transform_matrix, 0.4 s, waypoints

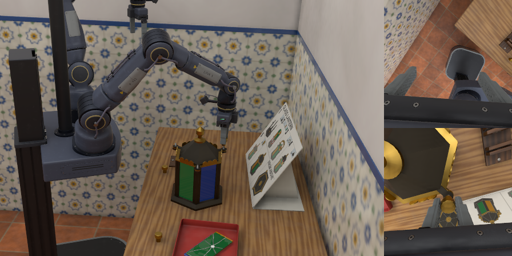R 530 -278 219, 0 0 -100, 54 84 0, 25. L 341 349 472, 0 0 -100, 22 -98 0, 110. Camera -126 -1804 1040, 30 86 -43, 95 -31 4
right matrix: -0.841 0.541 -0.002 0.530 0.541 0.841 0.001 -0.278 0.002 -0.001 -1.000 0.219; gripper: 0.025
left matrix: 0.976 0.216 -0.003 0.341 0.216 -0.976 -0.002 0.349 -0.003 0.001 -1.000 0.472; gripper: 0.110

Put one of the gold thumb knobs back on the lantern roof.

right matrix: -0.841 0.541 -0.001 0.530 0.541 0.841 0.000 -0.278 0.001 0.000 -1.000 0.208; gripper: 0.020
